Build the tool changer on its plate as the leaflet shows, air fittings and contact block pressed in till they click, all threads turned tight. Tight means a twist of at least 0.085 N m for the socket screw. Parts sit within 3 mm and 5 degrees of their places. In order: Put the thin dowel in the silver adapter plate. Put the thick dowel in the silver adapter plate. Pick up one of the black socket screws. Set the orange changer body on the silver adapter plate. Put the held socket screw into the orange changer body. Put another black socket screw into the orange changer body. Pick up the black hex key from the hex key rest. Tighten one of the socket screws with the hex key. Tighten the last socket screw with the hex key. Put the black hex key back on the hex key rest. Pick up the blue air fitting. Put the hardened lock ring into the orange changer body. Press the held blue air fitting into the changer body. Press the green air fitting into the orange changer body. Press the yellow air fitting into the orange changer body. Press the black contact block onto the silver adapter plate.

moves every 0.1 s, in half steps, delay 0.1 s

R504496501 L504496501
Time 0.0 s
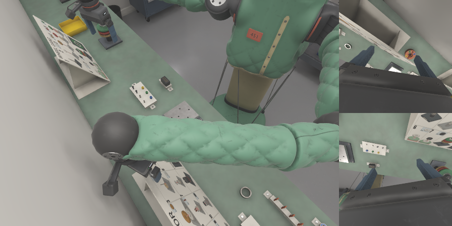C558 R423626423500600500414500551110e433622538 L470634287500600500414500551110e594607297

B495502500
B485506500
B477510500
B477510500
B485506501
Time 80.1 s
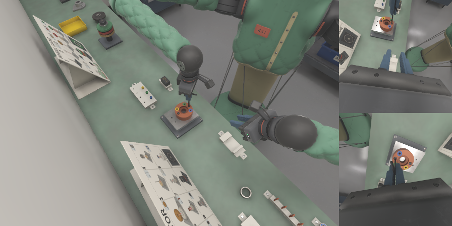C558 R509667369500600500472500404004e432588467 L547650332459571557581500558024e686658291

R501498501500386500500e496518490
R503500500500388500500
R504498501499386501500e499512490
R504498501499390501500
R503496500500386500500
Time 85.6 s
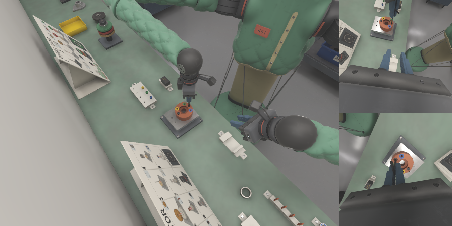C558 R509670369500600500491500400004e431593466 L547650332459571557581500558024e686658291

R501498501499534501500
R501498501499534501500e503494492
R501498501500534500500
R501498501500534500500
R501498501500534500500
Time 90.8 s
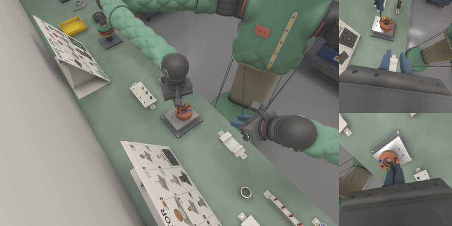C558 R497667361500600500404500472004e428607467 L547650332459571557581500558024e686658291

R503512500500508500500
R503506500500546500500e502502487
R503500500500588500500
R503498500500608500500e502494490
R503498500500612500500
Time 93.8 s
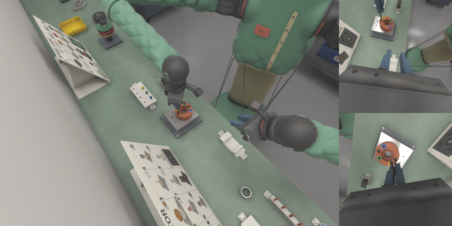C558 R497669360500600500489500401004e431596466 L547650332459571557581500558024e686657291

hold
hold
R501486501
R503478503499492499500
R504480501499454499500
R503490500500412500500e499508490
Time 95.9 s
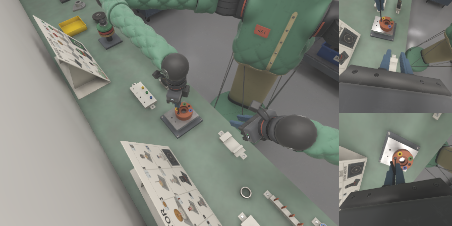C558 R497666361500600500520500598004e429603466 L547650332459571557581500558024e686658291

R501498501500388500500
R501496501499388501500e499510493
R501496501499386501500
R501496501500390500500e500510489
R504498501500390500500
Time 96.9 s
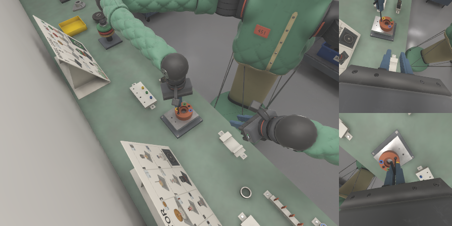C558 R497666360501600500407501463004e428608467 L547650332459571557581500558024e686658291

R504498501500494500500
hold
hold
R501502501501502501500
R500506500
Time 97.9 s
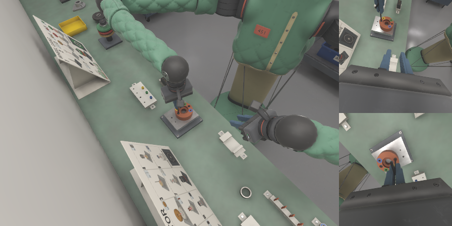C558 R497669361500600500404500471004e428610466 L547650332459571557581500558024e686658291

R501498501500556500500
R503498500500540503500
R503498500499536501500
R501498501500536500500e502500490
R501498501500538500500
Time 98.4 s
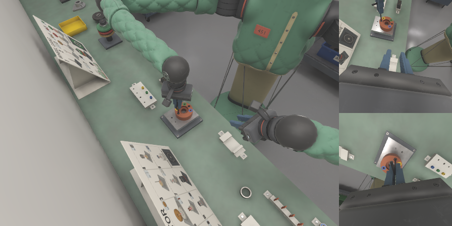C558 R497669361500600500403500523004e428609466 L547650332459571557581500558024e686658291

R503498500499556501500
R503498500499584501500e503494489
R503498500500586500500
R501498501500564500500
R501498501499542501500
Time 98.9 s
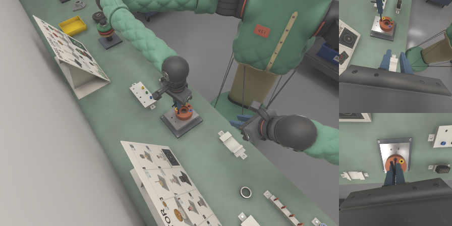C558 R497669360500600501433500574004e428607466 L547650332459571557581500558024e686658291

R501498501499536501500
R503498500499536501500
R503498500500536500500e502496490
R503498500500546500500
R503498500499572501500
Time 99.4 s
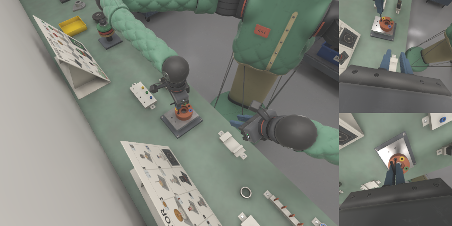C558 R497669360500600500469500595004e429606466 L547650332459571557581500558024e686658291

R503498500499596501500e502496490
R501498501500608500500
R501498501500610500500e502494493
R501498501499610501500
R503498500500610503500e502496487
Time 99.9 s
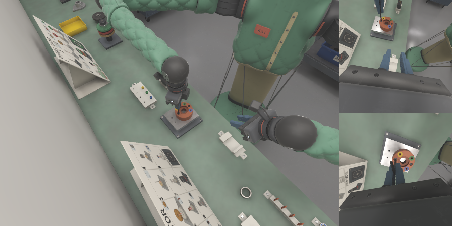C558 R497669360500600500547500588004e429605466 L547650332459571557581500558024e686658291

R500498500500610500500e503492489
R500498500500608500500
R501498501499612501500
R501498501500610503500e503492489
R501498501500588500500
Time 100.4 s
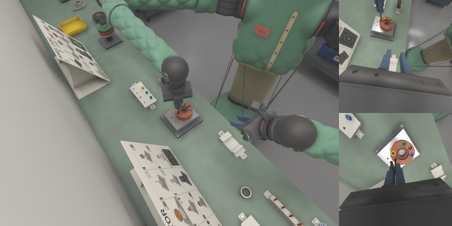C558 R497669360500600500600500494004e429602466 L547650332459571557581500558024e686658291

R501498501500558500500
R501498501499540501500
R501498501499536501500
R501498501500536500500e502496490
R501498501501536501500
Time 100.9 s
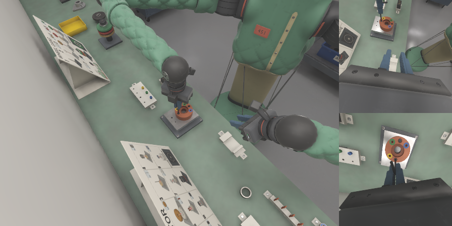C558 R497669360500600500586500450004e429602466 L547650332459571557581500558024e686658291

R503498500501550501500
R501498501500578500500
R501498501500588500500e502492493
R501498501499570501500
R503498500500546503500
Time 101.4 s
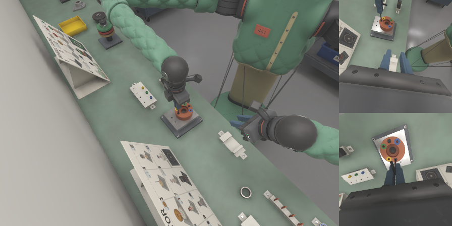C558 R497669360500600500545500411004e430600466 L547650332459571557581500558024e686658291

R501498501500536500500
R501498501500536500500
R501498501500536500500
R501498501499542501500
R501498501499566501500e504494487
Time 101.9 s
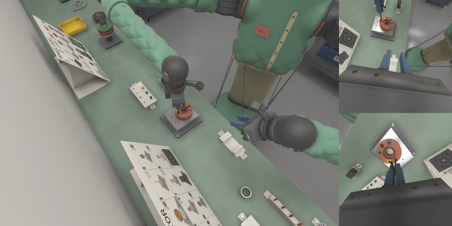C558 R497669360500600500508500400004e430599466 L547650332459571557581500558024e686658291

R501498501500588500500
R501498501500568500500
R501498501500534500500
R501498501501514501500
R501498501500510503500
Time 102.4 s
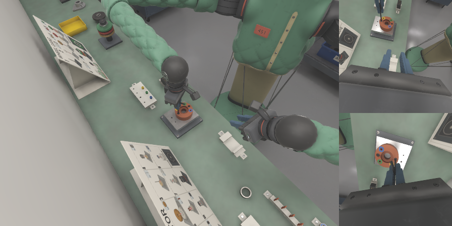C558 R497669360500600500454500411004e430598466 L547650332459571557581500558024e686658291

R501498501499510501500
R501498501500508500500
R501498501500508500500e503494489
R501498501499510501500e503496489
R501498501500510503500
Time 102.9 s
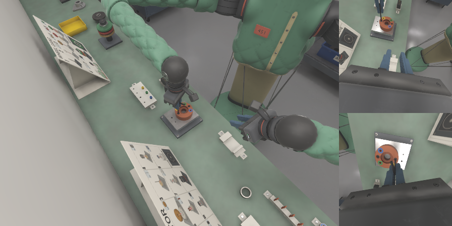C558 R497669360500600500447500415004e430597466 L547650332459571557581500558024e686658291

R501498501501508501500
R501498501500510500500
R501498501500510500500
R501498501500510500500
R501498501500510503500
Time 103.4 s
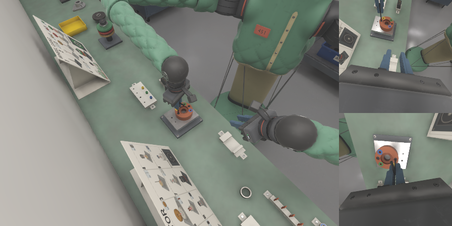C558 R497669360500600500439500421004e430597466 L547650332459571557581500558024e686658291

R501498501500510503500
R501498501500508500500
R501498501500508500500
R506498500500510500500e509474483
R506500500500510500500e519438482
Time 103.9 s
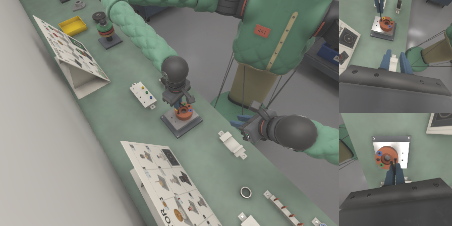C558 R497669360500600500432500427004e431595466 L547650332459571557581500558024e686658291

R504500499500508500500e523426483
R507500499500508500500e530416479
R514502497501506499500e546390467
R513502499501508499500e563368461
R500500503499512499500e573366471
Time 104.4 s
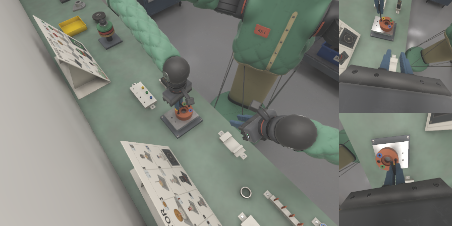C558 R498669360500600501427500432005e442566462 L547650332459571557581500558024e686658291

R494498508e550416485
R494498508501504501500
hold
hold
R500498503500500500500
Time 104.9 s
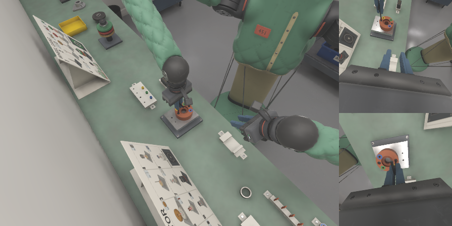C558 R497669360501600500423500436005e448555462 L547650331458571557581500558024e686658291

hold
hold
hold
hold
R499488504e497510491
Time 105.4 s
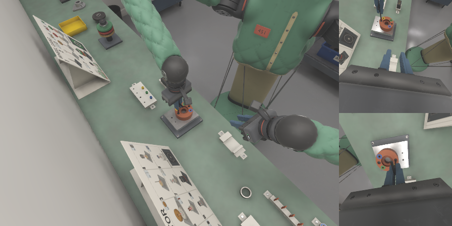C558 R497669360501600499423500436004e448555462 L547650332459571557581500558024e686658291

R499478504501494504500e487522498
R499480504501462504500e476540498
R500490503501426501500e475546494
R501498501500406500500e479540493
R503498500500396500500
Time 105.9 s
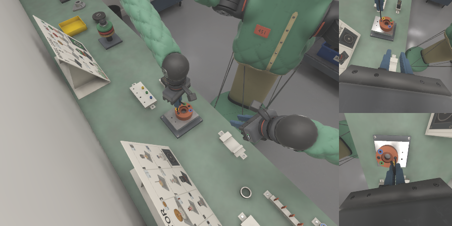C558 R497667361499600500451500413004e443563464 L547650332459571557581500558024e686658291

R503496500500390500500e483536491
R501498501500388500500
R501498501500390500500e487532490
R503498500500392500500
R503496500500390500500e490528487
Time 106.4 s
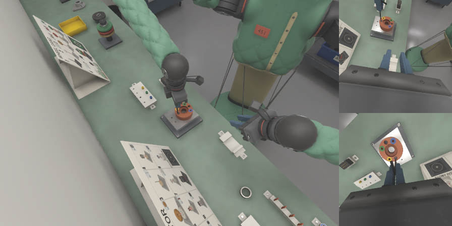C558 R497667360500600500540500408004e440570465 L547650332459571557581500558024e686658291

R504498501500388500500
R503498503500388500500e490526490
R501498501501388501500
R503496500500386500500e492524489
R504498501500386500500
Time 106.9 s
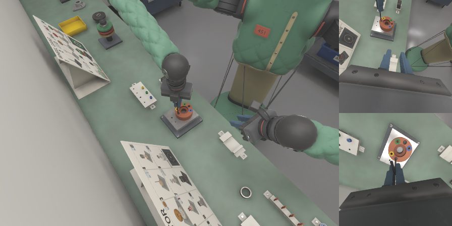C558 R497667360499600500600501498004e436577466 L547650332459571557581500558024e686658291

R503496503500388500500e493524490
R501496501500390500500
R501496501500388500500e494522489
R503498503501390501500
R504498501501388501500e494518489
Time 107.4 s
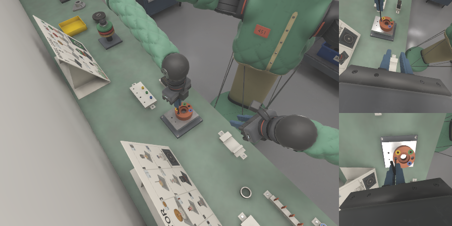C558 R497667360499600500553501585004e434583466 L547650332459571557581500558024e686658291

R504498501501386499500
R501498501501390499500e494520491
R501498501500390500500
R501496501500390500500e496516490
R501496501501390501500
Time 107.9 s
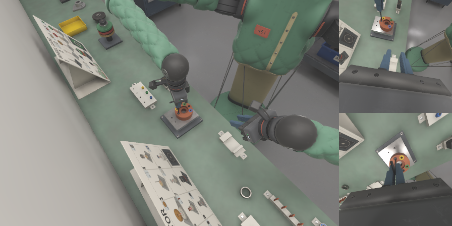C558 R497667361500600500462500592004e433587467 L547650332459571557581500558024e686658291

R501496501501392501500e497516486
R501498501500410500500
R501496501500454500500
R503498503
hold
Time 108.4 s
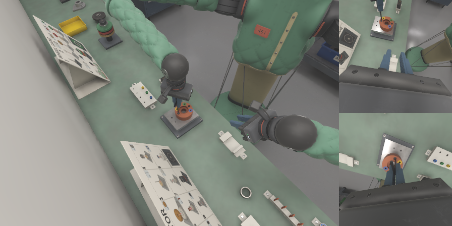C558 R497667361500600500406500535004e432590467 L547650332459571557581500558024e686658291

hold
hold
R503502497
R503506494499500499500
R501512496
R503512500500508500500
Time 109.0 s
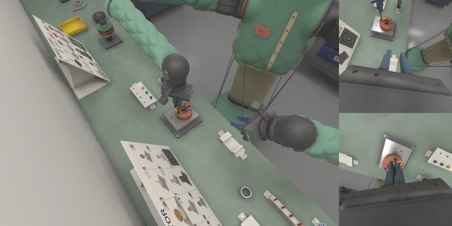C558 R497668360500600500406500535004e432591466 L547650332459571557581500558024e686658291

R503506503500546500500e503496486
R503498500500500500500
hold
R501496501
hold
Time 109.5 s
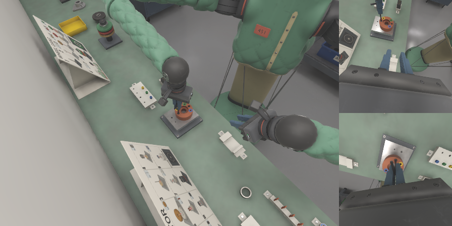C558 R497669360500600500407500537004e432591465 L547650332459571557581500558024e686658291

hold
hold
R503498503496500501500
R504498504494504503500
R504498504494522503500
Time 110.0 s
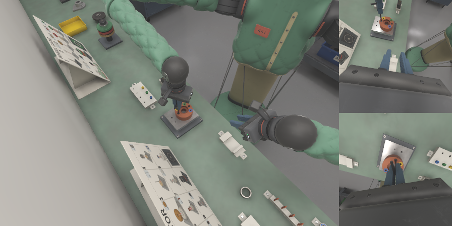C558 R497669360499600498407500537004e431591467 L547650332459571557581500558024e686657291

R503498503499544501500
R503498500500568500500e504496482
R503498500500586500500
R504498501500600500500e504486484
R503498503499602499500
